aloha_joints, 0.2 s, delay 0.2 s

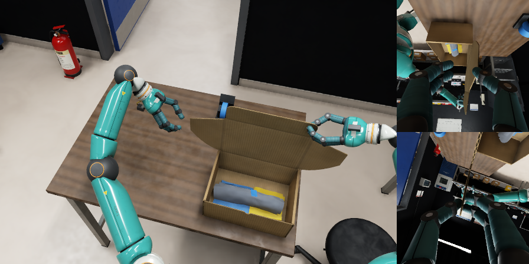R joints 137 77 -74 68 -22 73 15, 584 -144 410, 14 93 -34, -92 0 -39, 0, tips 0 -8 145, 12 10 146, -12 5 146. L joints 135 76 -74 49 -40 108 23, 566 288 317, -1 -70 -71, 100 -2 0, 35, tips 0 27 145, 12 -25 147, -12 -26 147. Torso joints 351. Base. Camera -82 41 1184, 58 15 -80, 27 -96 1
[2.358, 1.334, -1.283, 0.861, -0.695, 1.887, 0.409, 0.28, 0.000, 0.027, 0.145, 0.012, -0.025, 0.147, -0.012, -0.026, 0.147, 2.388, 1.346, -1.287, 1.180, -0.387, 1.273, 0.267, 0.00, 0.000, -0.008, 0.145, 0.012, 0.010, 0.146, -0.012, 0.005, 0.146, 0.351, 0.000, 0.000, 0.000]

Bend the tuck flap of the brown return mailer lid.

[2.359, 1.329, -1.284, 0.854, -0.696, 1.889, 0.407, 0.28, 0.000, 0.027, 0.146, 0.012, -0.025, 0.146, -0.012, -0.026, 0.147, 2.311, 1.461, -1.222, 1.399, -0.422, 1.088, 0.077, 0.00, 0.000, 0.003, 0.140, 0.012, -0.002, 0.142, -0.012, 0.001, 0.144, 0.351, 0.000, 0.000, 0.000]
